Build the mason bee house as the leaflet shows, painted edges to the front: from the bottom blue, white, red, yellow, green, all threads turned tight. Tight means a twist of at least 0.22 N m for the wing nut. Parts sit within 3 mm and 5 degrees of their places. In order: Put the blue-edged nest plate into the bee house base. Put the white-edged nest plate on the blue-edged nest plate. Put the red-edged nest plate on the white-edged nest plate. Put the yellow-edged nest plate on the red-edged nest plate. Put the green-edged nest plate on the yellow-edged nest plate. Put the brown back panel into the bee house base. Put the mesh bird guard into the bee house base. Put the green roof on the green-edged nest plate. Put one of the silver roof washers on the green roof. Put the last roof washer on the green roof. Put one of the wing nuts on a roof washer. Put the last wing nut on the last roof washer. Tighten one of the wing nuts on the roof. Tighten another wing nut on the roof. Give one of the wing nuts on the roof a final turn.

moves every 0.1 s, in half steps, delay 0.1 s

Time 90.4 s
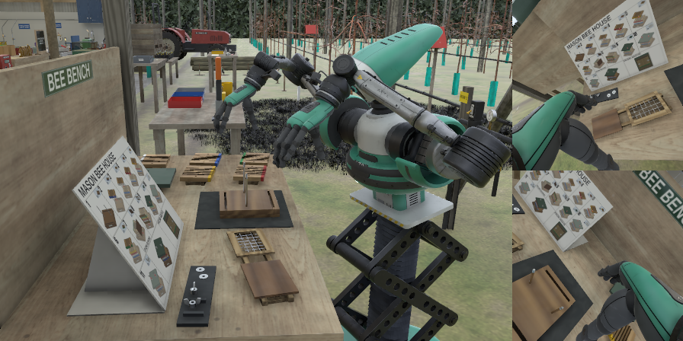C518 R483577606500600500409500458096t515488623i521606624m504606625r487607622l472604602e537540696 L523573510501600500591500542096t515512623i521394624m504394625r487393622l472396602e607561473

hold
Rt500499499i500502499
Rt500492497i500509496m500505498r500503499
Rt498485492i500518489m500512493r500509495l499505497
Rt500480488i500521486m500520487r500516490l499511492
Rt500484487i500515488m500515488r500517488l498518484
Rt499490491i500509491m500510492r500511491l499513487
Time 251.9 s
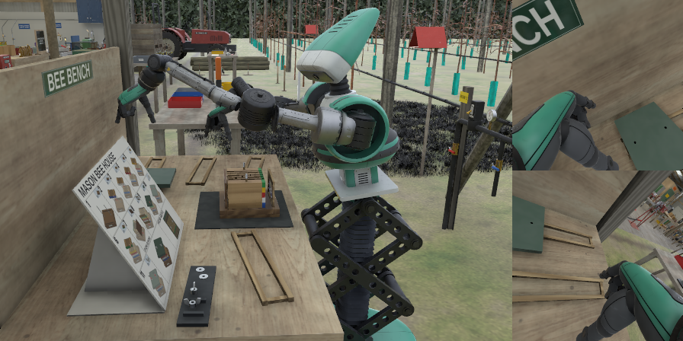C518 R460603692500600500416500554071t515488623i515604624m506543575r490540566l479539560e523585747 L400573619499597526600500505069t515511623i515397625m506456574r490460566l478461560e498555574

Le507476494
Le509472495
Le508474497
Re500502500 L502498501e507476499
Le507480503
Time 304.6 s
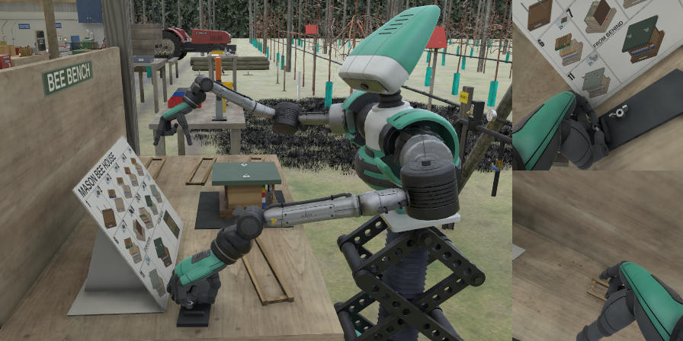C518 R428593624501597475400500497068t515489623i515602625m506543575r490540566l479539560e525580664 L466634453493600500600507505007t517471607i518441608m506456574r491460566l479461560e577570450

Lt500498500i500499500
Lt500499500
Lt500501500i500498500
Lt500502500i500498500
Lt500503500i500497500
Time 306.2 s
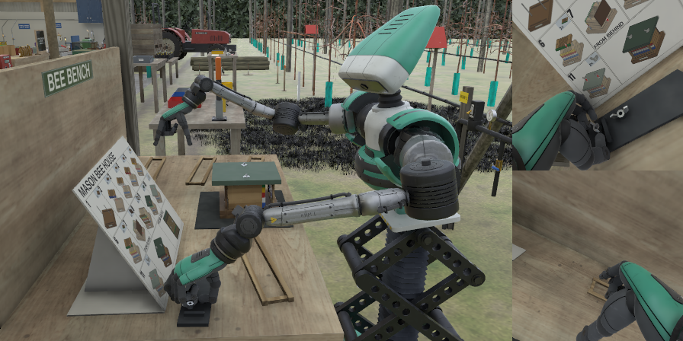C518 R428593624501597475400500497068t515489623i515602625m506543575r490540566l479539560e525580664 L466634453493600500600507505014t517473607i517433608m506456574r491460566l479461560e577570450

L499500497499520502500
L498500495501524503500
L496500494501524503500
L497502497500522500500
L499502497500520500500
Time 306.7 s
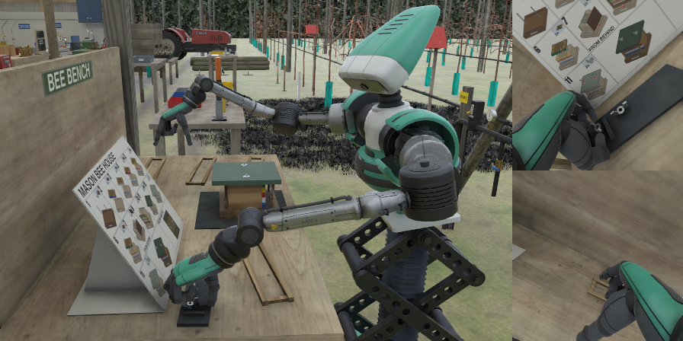C518 R428593624501597475400500497068t515489623i515602625m506543575r490540566l479539560e525580664 L466634452491600501599509487014t517473607i517433608m506456574r491460566l479461560e575571450

L499506497499512502500
L501508498
L500506500
hold
hold
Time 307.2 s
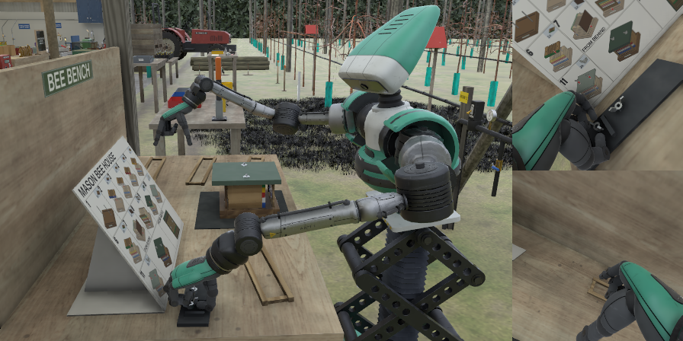C518 R428593624501597475400500497068t515489623i515602625m506543575r490540566l479539560e525580664 L465636452491600501597509479014t517473607i517433608m506456574r491460566l479461560e574571451

Lt500497500i500503500
Lt500495500i500505500
hold
Li500505500
Lt500498500i500505500
Li500505500
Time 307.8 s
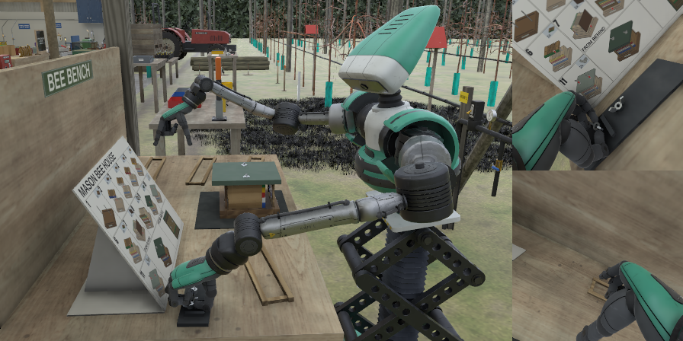C518 R428593624501597475400500497068t515489623i515602625m506543575r490540566l479539560e525580664 L465636452491600501597509479005t517468607i518440608m506456574r491460566l479461560e574571451

Lt500498500i500505500
Lt500501499i500501499
Lt501498498i501502498m500500499r500500499l500500499
Lt501495497i501504497m500500497r500500497l501500497
hold
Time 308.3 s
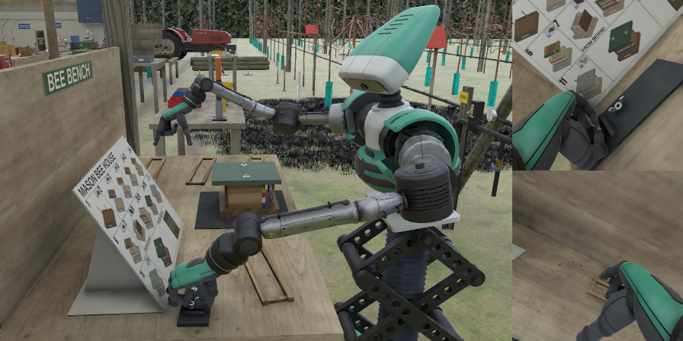C518 R428593624501597475400500497068t515489623i515602625m506543575r490540566l479539560e525580664 L465636452491600501597509479003t518467606i519442607m506456573r491460565l479461558e574571451

Li501505498m500500497r500500497l501500497
Li501506498m500500497r500500497l500500497
Lm500500497
Lt500496498m500500497r499500497l500500498
L502496501m500500497r499500497l500499498
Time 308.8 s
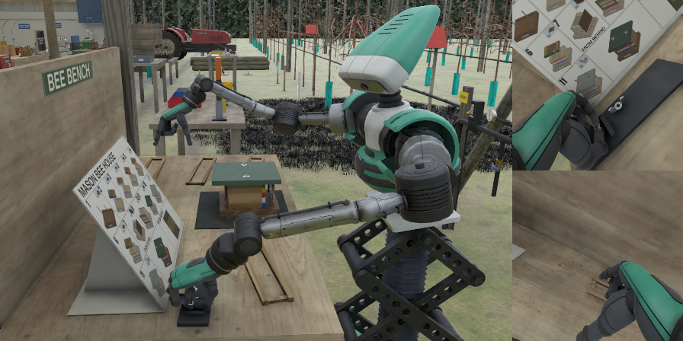C518 R428593624501597475400500497068t515489623i515602625m506543575r490540566l479539560e525580664 L465636452491600501597509479002t518466606i519442608m506456568r491460560l479461554e574571451

L502484501
L502468505500502500500m500500497r500499498l500499498
L505452530501512498500
L508440560500524500500
L512440585500534500500m500499498r500499499l500499499
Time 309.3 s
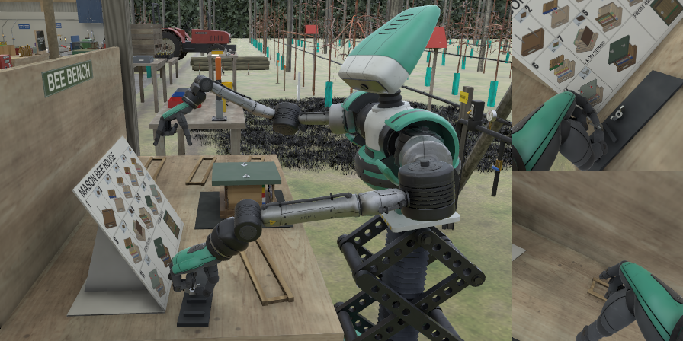C518 R428593624501597475400500497068t515489623i515602625m506543575r490540566l479539560e525580664 L466626458491600502595509471002t518466606i519442608m506456565r490459557l478460552e576570450

L515446604500540500500
L517450611500542500500e490484502
L516452613501542498500r500498499l500499500
L516452613501542498500
L515454615501544498500
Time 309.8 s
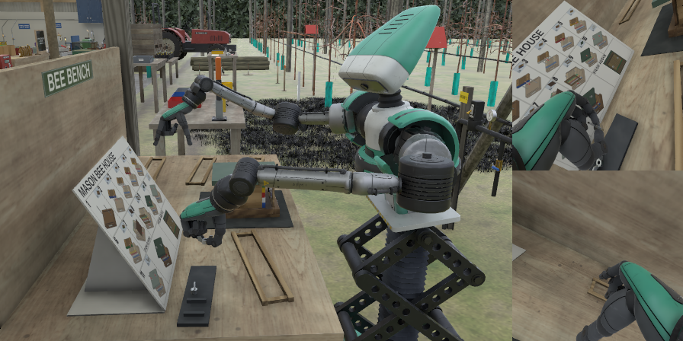C518 R428593624501597475400500497068t515489623i515602625m506543575r490540566l479539560e525580664 L470612488493600505578509437003t518466606i519442608m506455563r490457556l478458551e573567451

L515458615502544501500
L516464617502544501500e457478519
L518470618500542500500
L517470620500542500500
L517476620501542498500
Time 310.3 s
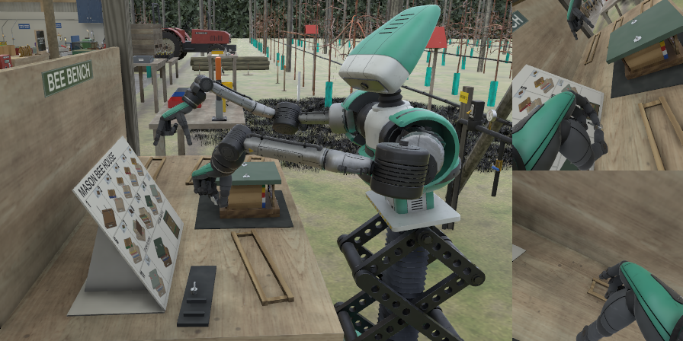C518 R428593624501597475400500497068t515489623i515602625m506543575r490540566l479539560e525580664 L475603520495600507546509412003t518466606i519442608m506455563r490457556l478458551e561562457

L516474617503542499500e440486540
L516472617502542501500e436482549
L515474619500542500500e435482557
L517476620500542500500e430486568
L517482620502542501500e435492573
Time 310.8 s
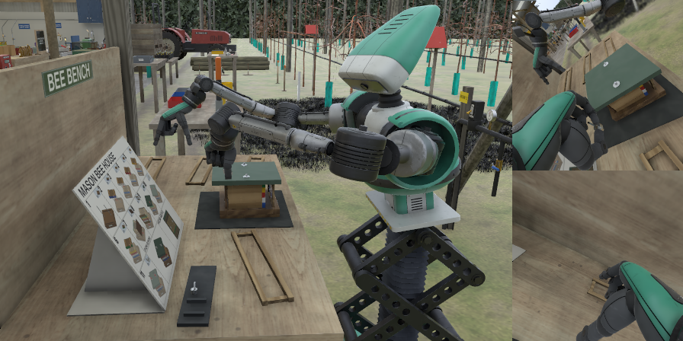C518 R428593624501597475400500497068t515489623i515602625m506543575r490540566l479539560e525580664 L479596552499600508508508401003t518466606i519442608m506455563r490457556l478458551e543558472

L516488622502542501500e438494582
L516494622500542500500e439498594
L516498622500542500500e444504602
L517500620502542501500e449506613
L517500615502540501500e460506618
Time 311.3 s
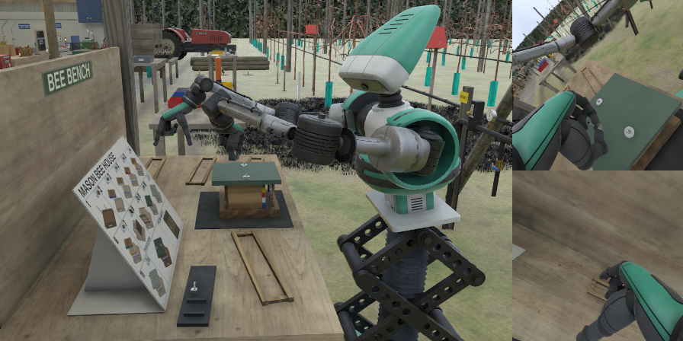C518 R428593624501597475400500497068t515489623i515602625m506543575r490540566l479539560e525580664 L484595585503600508469509405003t518466606i519442608m506455563r490457556l478458551e527558498

L516502606502536501500e470506618
L513516577500526500500e485510589
L509530547500516500500
L503522519
L501508503502502501500
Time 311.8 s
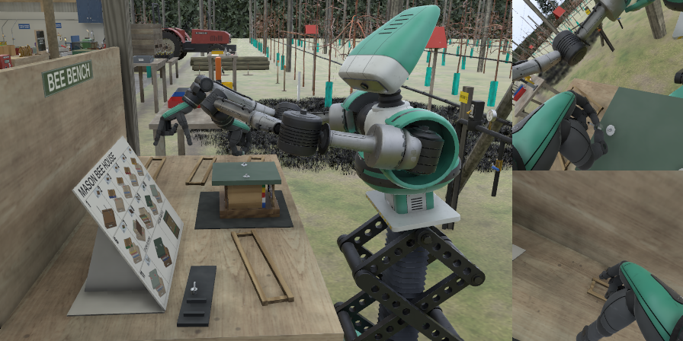C518 R428593624501597475400500497068t515489623i515602625m506543575r490540566l479539560e525580664 L487599603505600508449509414003t518466606i519442608m506455563r490457556l478458551e523560518

hold
hold
L504510502499500502500
L506520500498500504500
L506520500
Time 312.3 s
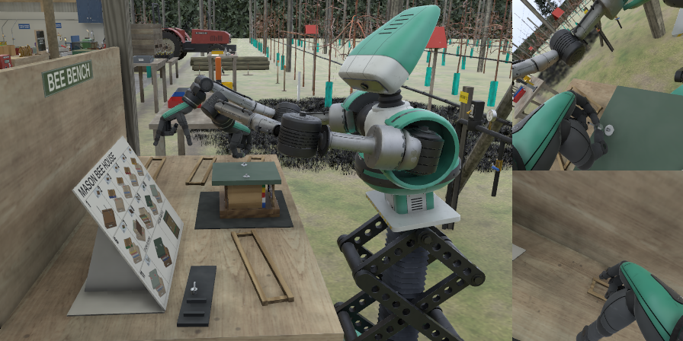C518 R428593624501597475400500497068t515489623i515602625m506543575r490540566l479539560e525580664 L487601603504600508448508415003t518466606i519442608m506455563r490457556l478458551e523561517

L504514500501498503500
hold
hold
L502498501
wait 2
L502504501503500503500
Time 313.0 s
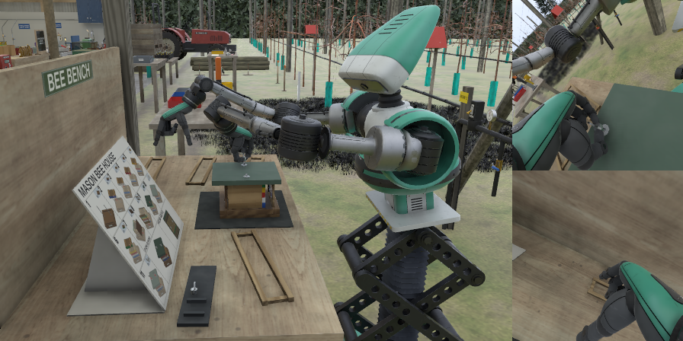C518 R428593624501597475400500497068t515489623i515602625m506543575r490540566l479539560e525580664 L488603603502600508449508414003t518466606i519442608m506455563r490457556l478458551e523562516

L503508499507500505500
L503508499
L501508498
hold
L500502500
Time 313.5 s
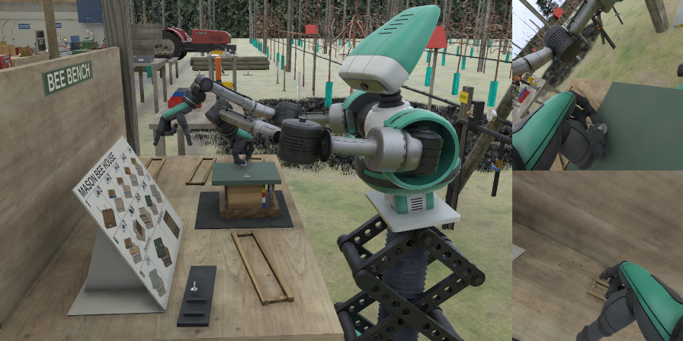C518 R428593624501597475400500497068t515489623i515602625m506543575r490540566l479539560e525580664 L488605603500599511449510415003t518466606i519442608m506455563r490457556l478458551e523564513

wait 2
Lt500498499i500503498
Lt501500500i500501500
Lt500501500i500499500
Lt500502500i500498500
Lt500503500i500498500
Lt500503500i500497500
Lt499507501i499493500m500501504r500501504l501502502
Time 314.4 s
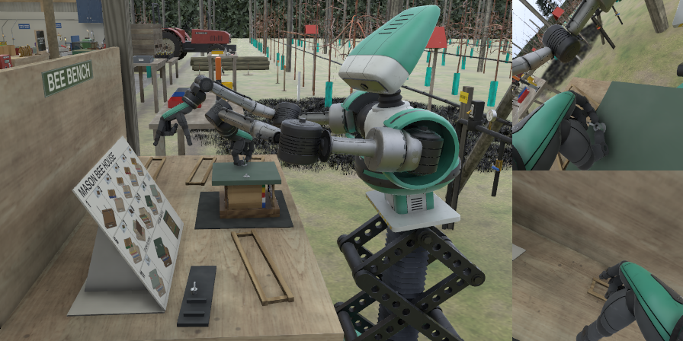C518 R428593624501597475400500497068t515489623i515602625m506543575r490540566l479539560e525580664 L488605603500599511449510415007t518469606i518439608m506455563r490457556l478458551e523564513

Lt499503500m500502507l500501503
Lm500502507r500502507l501502505
Lm500500506l500501504
L500494500m500499504r499499503
L500486500m500499503r500500502l500500502
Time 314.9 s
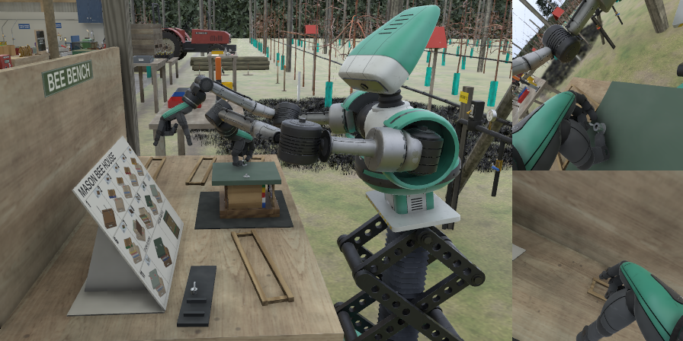C518 R428593624501597475400500497068t515489623i515602625m506543575r490540566l479539560e525580664 L488605603500599511449510415013t517473606i517433608m506457572r490459563l478460557e523564513

L502472501r500500502e501482503
L502460501l501500502e503474503
L500464500
Lr500501501
L501496498l500501501
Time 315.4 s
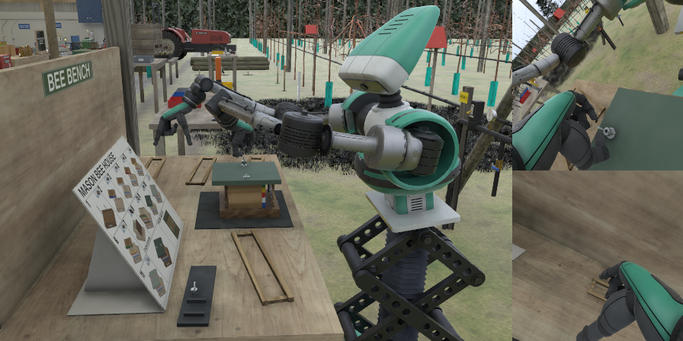C518 R428593624501597475400500497068t515489623i515602625m506543575r490540566l479539560e525580664 L488598603500599511449510415013t517473606i517433608m506456574r490459565l479460559e523560514

hold
hold
hold
L495470461500482500500
L487444421500466500500
L487440397500458500500e533468395
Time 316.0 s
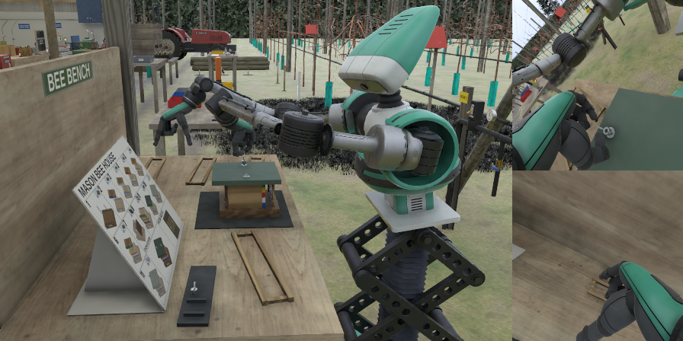C518 R428593625501597475400500497068t515489623i515602625m506543575r490540566l479539560e525580664 L487594598499599511457509410013t517473606i517433608m506456574r490460566l478461560e526557504

L486454392498458499500e542468400
L483472389499458497500e546480404
L483488389499458497500e552494407
L482494388501460498500e556500413
L482498386501460498500e558504422
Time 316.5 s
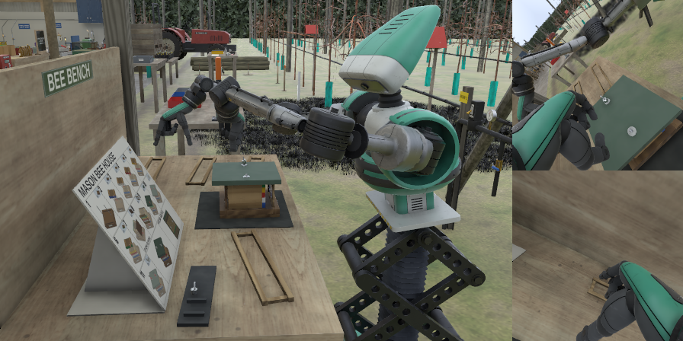C518 R428593624501597475400500497068t515489623i515602625m506543575r490540566l479539560e525580664 L482585568496599510495509401013t517473606i517433608m506456574r490460566l478461560e539553478

L483500385498460499500e559504431
L483498385498460499500e560506438
L482498386501460498500e559506447
L482500386501460498500
L480498386498460499500
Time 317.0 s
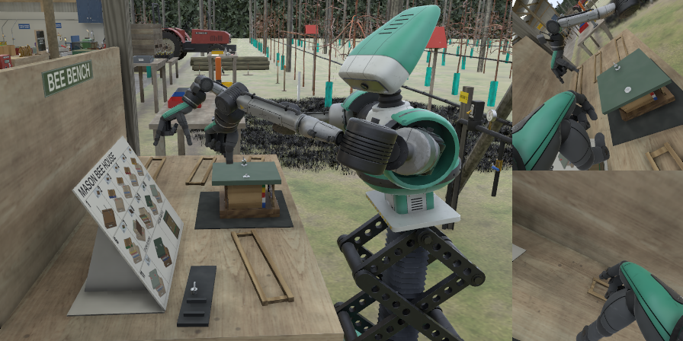C518 R428593624501597475400500497068t515489623i515602625m506543575r490540566l479539560e525580664 L477585537494599509532510406013t517473606i517433608m506456574r490460566l478461560e555555462

L480500386498460499500
L482500386501460498500
L482500386501458498500e544506477
L482498386498458499500
L482500386498460499500
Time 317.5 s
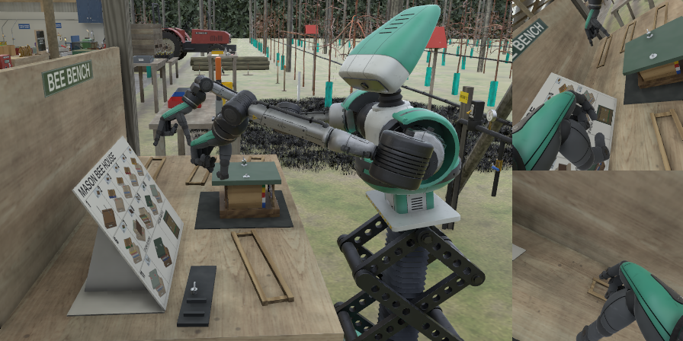C518 R428593624501597475400500497068t515489623i515602625m506543575r490540566l479539560e525580664 L472586506492600506566510425013t517473606i517433608m506456574r490460566l478461560e567558455

L482512388500458500500
L483532395501456498500
L486560414501454498500
L489586433500456500500
L493600449500458500500e527522487
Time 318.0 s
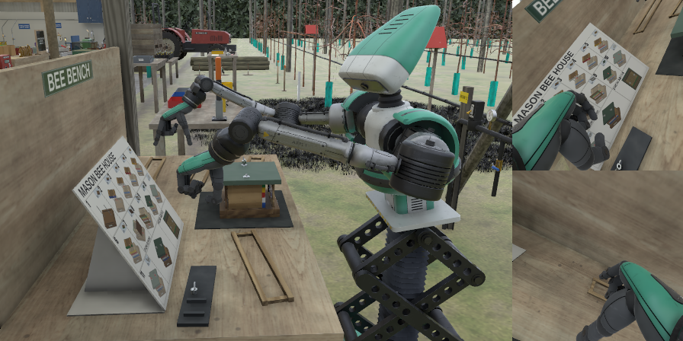C518 R428593624501597475400500497068t515489623i515602625m506543575r490540566l479539560e525580664 L468595478492600504590509458013t517473606i517433608m506456574r490460566l478461560e575564451

L494606456500458500500e518516492
L494600463500462500500
L495592465500466500500
L496574472500472500500
L498554480499480502500
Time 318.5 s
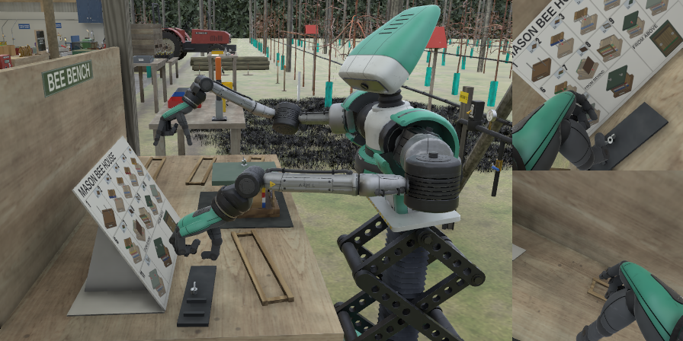C518 R428593624501597475400500497068t515489623i515602625m506543575r490540566l479539560e525580664 L466622467492600501599508492013t517473606i517433608m506456574r490460566l478461560e577568450

L498528490499488502500
hold
hold
hold
L500514500498500499500
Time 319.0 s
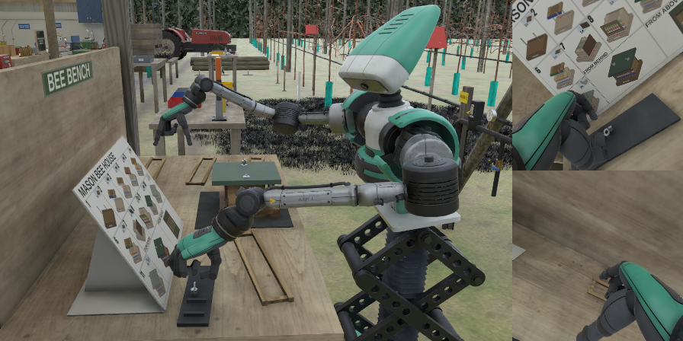C518 R428593624501597475400500497068t515489623i515602625m506543575r490540566l479539560e525580664 L466627465491600500600509499013t517473606i517433608m506456574r490460566l478461560e577568450

L501530498499498497500
L501536498
L502530501
L502522501
L500514500
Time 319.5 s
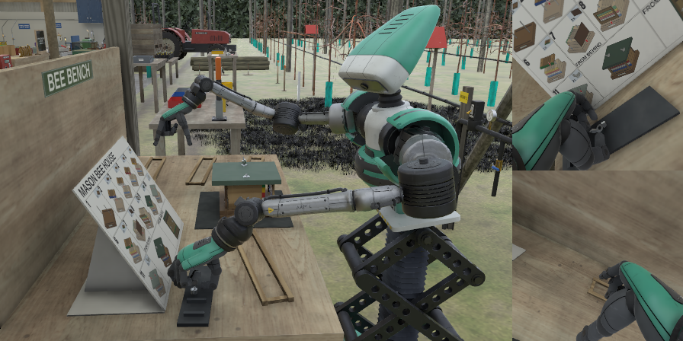C518 R428593624501597475400500497068t515489623i515602625m506543575r490540566l479539560e525580664 L466634465492600500600508500013t517473606i517433608m506456574r490460566l478461560e575570450

L501506498
hold
hold
hold
Lt501495500i501506499
hold
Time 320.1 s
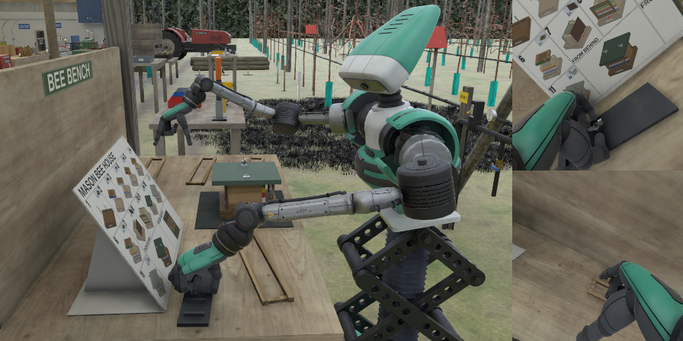C518 R428593624501597475400500497068t515489623i515602625m506543575r490540566l479539560e525580664 L466636465492600500600508500012t517472606i518434608m506456574r490460566l478461560e575570450

hold
L500500500t500498500i500505500
hold
Lt499499500i500504500
Lt500501499i500501499
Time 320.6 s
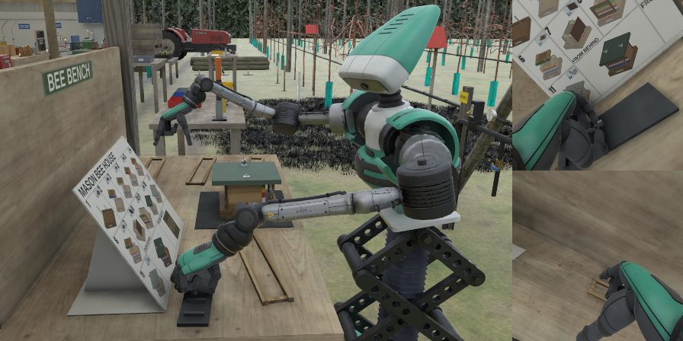C518 R428593624501597475400500497068t515489623i515602625m506543575r490540566l479539560e525580664 L466636465492600500600508500004t518468606i518441608m506456574r490460566l478461560e575570450

Lt500499499i500502499m500500498r500499498l500499498
Li500501499m500500497r500500497l501500497
Lt500497499i500502499m500500497r500500497l501500497
Lm500500497r500500497l501500498
Li500503499m500500497l500499498
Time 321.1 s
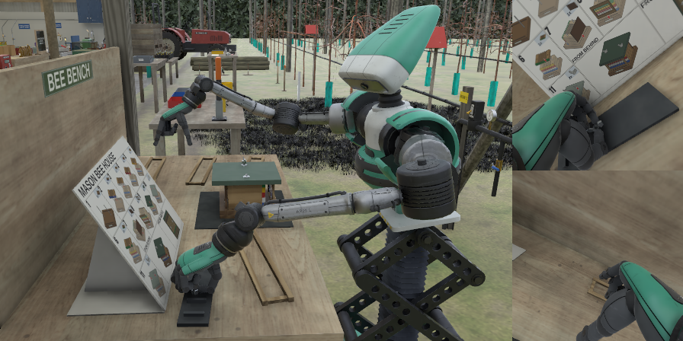C518 R428593624501597475400500497068t515489623i515602625m506543575r490540566l479539560e525580664 L466636465492600500600508500003t517467606i518442607m507456570r490460563l479461556e575570450

Lm500500497r500499498
L500490500r500499498l500499498
L502476501m500500498
L505458515500508500500r499499498
L509440541500520500500
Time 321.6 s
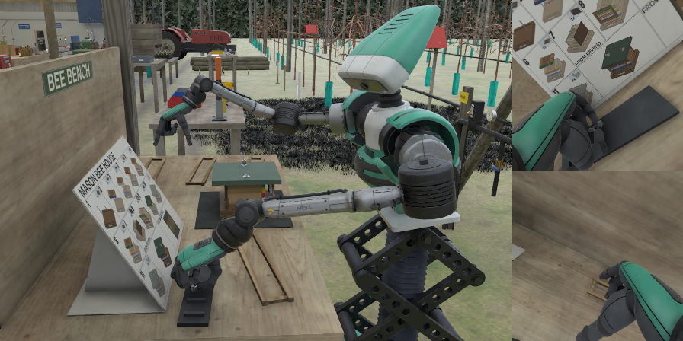C518 R428593624501597475400500497068t515489623i515602625m506543575r490540566l479539560e525580664 L466631466492600500600508498003t518466606i518442608m507456567r490459560l479460554e576569450

L514430566500536500500
L520432588500548500500t501498499e501482498
L521436600500554500500t501497499i501504498l500500499
L522436604500556500500i501505498m500499498r500499498l500499498
L523440607501556498500t500496498
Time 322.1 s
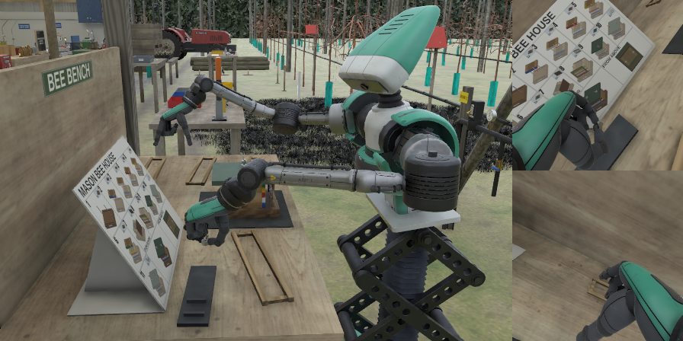C518 R428593624501597475400500497068t515489623i515602625m506543575r490540566l479539560e525580664 L471613489492600503590509457003t518467606i518442608m507456566r490458558l478459553e576566450

L524446610501558498500i501505498m500499498r500499498
L524454614500558500500t500495497i501506497m500500498l500500499
L523460616500556500500e450478520
L523464616501556498500e445474527
L525462617503556499500e440476534
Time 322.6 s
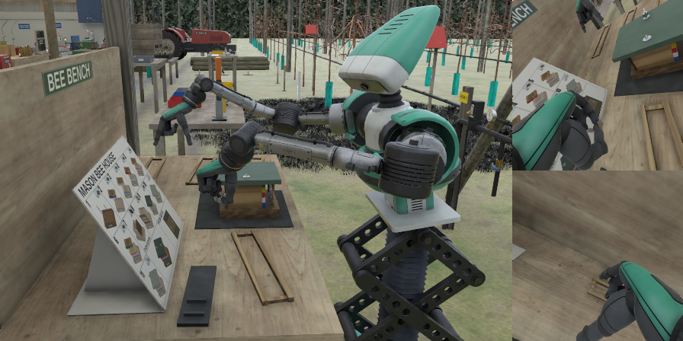C518 R428593624501597475400500497068t515489623i515602625m506543575r490540566l479539560e525580664 L477601520495600506556508417003t518466606i518442608m507455563r490457557l478459551e564560455

L525466617503556499500e436480540
L525472617500556500500t500497498i501505498r500500499e432484548
L524480618500556500500t500497499i501504499m500500501e429490555
L525490621501556498500t500498499i500503499m500500502r500501501l501500501e427490565
L524496618501554498500m500500503r500501503l501501502e428494574
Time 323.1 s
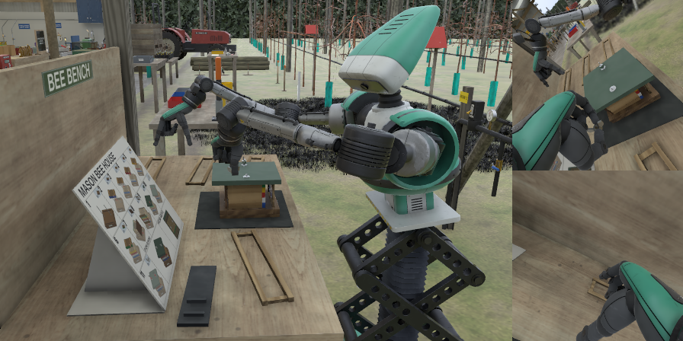C518 R428593624501597475400500497068t515489623i515602625m506543575r490540566l479539560e525580664 L484594552499600508506508400003t518467606i519442608m507455564r490458556l478459551e546556470

L526498615500552500500t500497499i500504498e432500580
L521508595502544501500t500496498r500500501e447506569
L513526562502528501500i501505497m500500499r500499499l500499500
L507526529500514500500t501495498i501506497m500500498r500499498l500499499
L503514508r500499498
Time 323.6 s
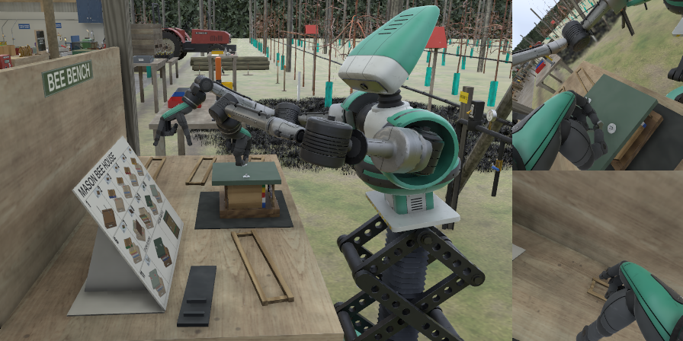C518 R428593624501597475400500497068t515489623i515602625m506543575r490540566l479539560e525580664 L489598573502600507473508404003t518467607i518442608m507455565r490458558l478459553e533557485

Lt501497498i501504498
Lt500498499i500503499m500500501r500501500
Lm500500502r500501502l501500501
L502506501502500501500m500500503l501501502
L508516501506500502500i501503498r500500502
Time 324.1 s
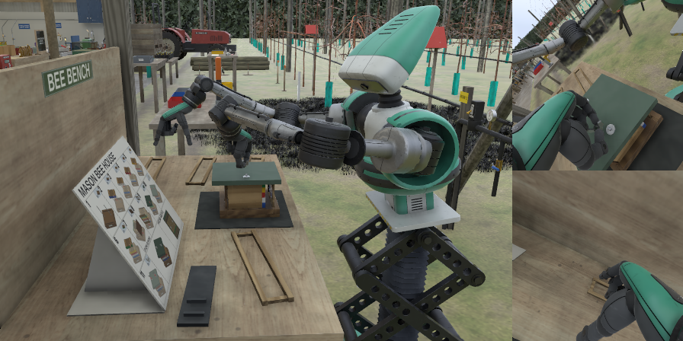C518 R428593624501597475400500497068t515489623i515602625m506543575r490540566l479539560e525580664 L489599573502600508472508404003t518467607i518442608m507456566r490458559l479459553e533558485

L512522503505500504500
L510518502503498503500
L506510500
L504504502502500501500
hold
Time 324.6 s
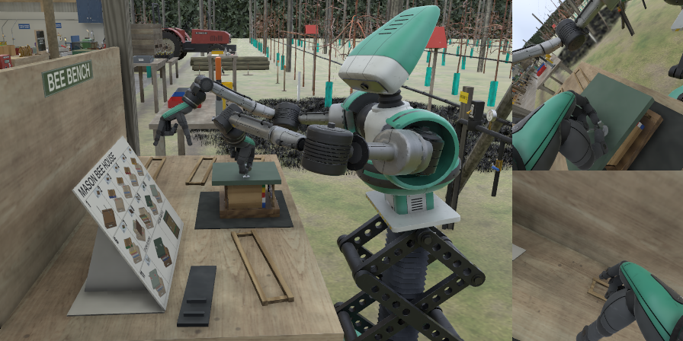C518 R428593624501597475400500497068t515489623i515602625m506543575r490540566l479539560e525580664 L491603574499599511473510404003t518467607i519442608m507455567r490458560l479460554e534560482

hold
hold
L501502498503500503500
L502506496506498507500
L502508496506498507500
L501508498503500503500
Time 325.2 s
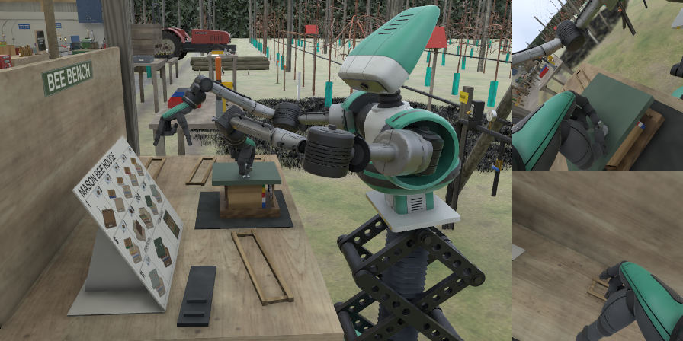C518 R428593624501597475400500497068t515489623i515602625m506543575r490540566l479539560e525580664 L491604574496599514473512404003t518467607i519442608m507455567r490458560l479460554e536562480

hold
hold
hold
L500502500
hold
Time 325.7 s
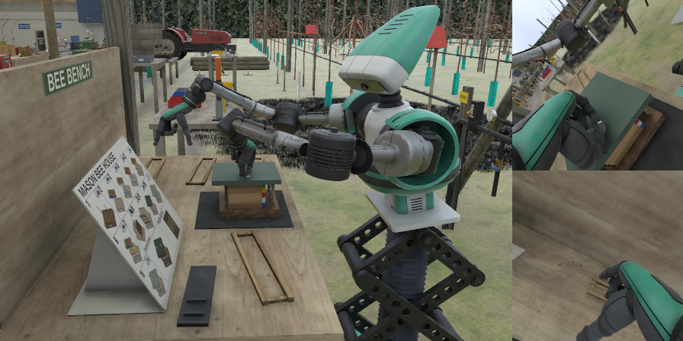C518 R428593624501597475400500497068t515489623i515602625m506543575r490540566l479539560e525580664 L491605574495599515473513405002t518466606i519443608m507455567r490458560l479460554e536562480

Lt500498499i500502500
L500498500t500498499i500502500m500500499r500500499
Lt499499501i499500501m499501507r500502506l500501506
Lt499496501i500503501
L500494500
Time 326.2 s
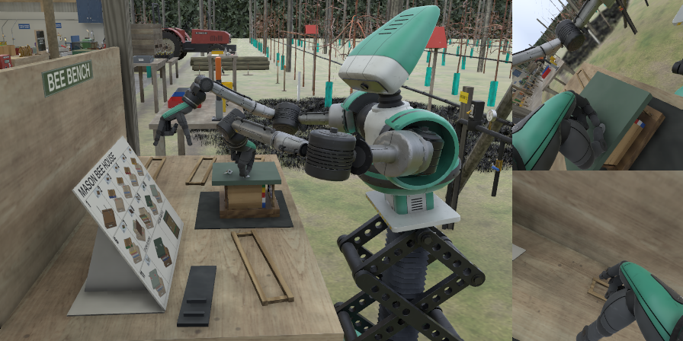C518 R428593624501597475400500497068t515489623i515602625m506543575r490540566l479539560e525580664 L491605573495599515473513405000t518464606i519446607m506457570r490460563l479461557e535562480

L500490500t500496500r500500502
L502492501t500496500
L502496501t500499499i500502499
Lt501497498i501505497m500500499r500500498l500500498
Lt501499499i501504498m500500497r500500497l501500497
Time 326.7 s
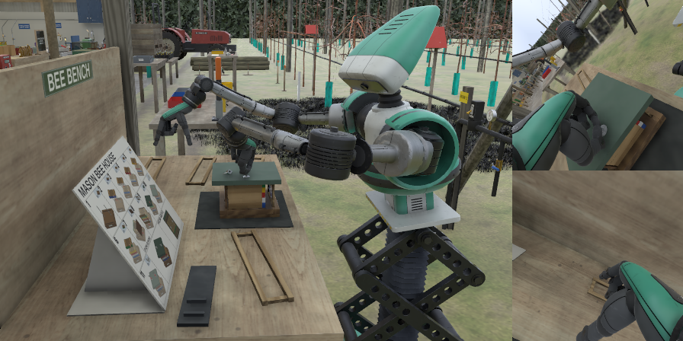C518 R428593624501597475400500497068t515489623i515602625m506543575r490540566l479539560e525580664 L491604574495599515473513405000t517460606i519448608m506457573r490460566l478461560e535562480

L502500501496500500500r500500497
L503500503488500497500m500500497r500500497l501500497
L502500505484500498500t500498499r500499498l500499498
L502500505484500498500m500499498
L500500504482500497500r500499499
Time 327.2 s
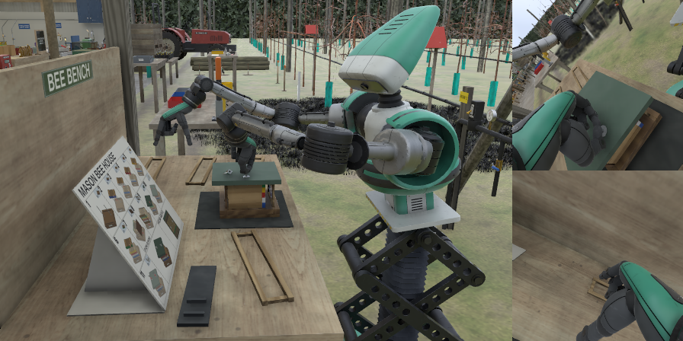C518 R428593624501597475400500497068t515489623i515602625m506543575r490540566l479539560e525580664 L491604574497600504473503404000t517460606i520449608m506457569r490459561l479460555e534559484

L500500504481500499500
L502500505483500499500t500499499i500502499
L503498503486500498500
L501498503490500498500
hold
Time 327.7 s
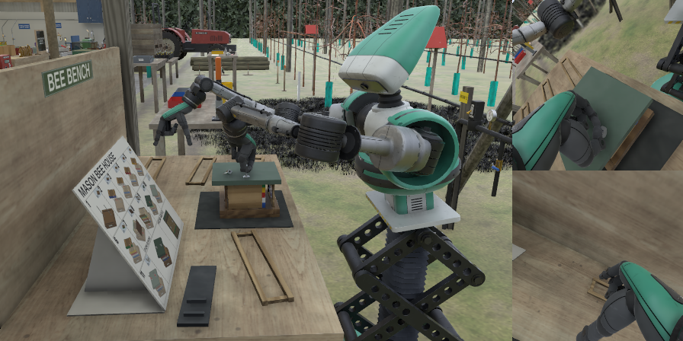C518 R428593624501597475400500497068t515489623i515602625m506543575r490540566l479539560e525580664 L491604574499599490473490404000t517461606i519449608m506456568r490459561l479460555e531555490

hold
L501500498502500501500
L500498496504500500500
L498496495506500500500
L498498495504500500500
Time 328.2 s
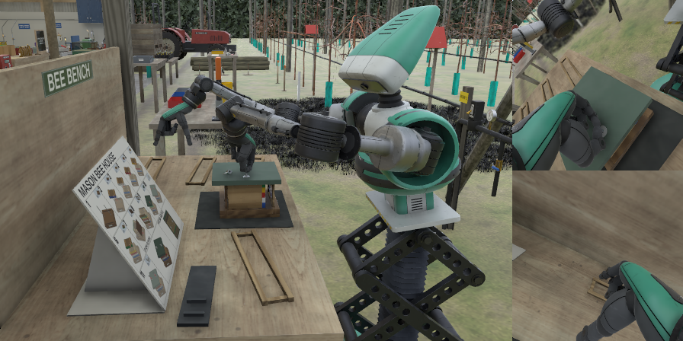C518 R428593624501597475400500497068t515489623i515602625m506543575r490540566l479539560e525580664 L491603574499600492473492404000t517461606i519449608m506456568r490459561l479460555e532556489

hold
hold
hold
L500498500507500499500
L502498501517500496500e504512486
L502500501519500495500
